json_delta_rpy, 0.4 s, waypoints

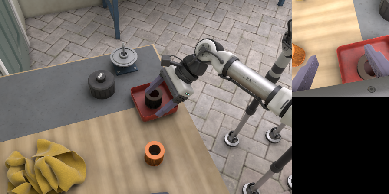R 719 81 891, 67 13 -73, 20 -98 1, 82. Camera 835 559 1575, -11 -59 -80, -99 15 3

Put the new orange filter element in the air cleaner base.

{"arm": {"position": {"x": 15.2, "y": 140.0, "z": -17.7}, "rotation": {"roll": 0.1, "pitch": -0.3, "yaw": 12.6}}}
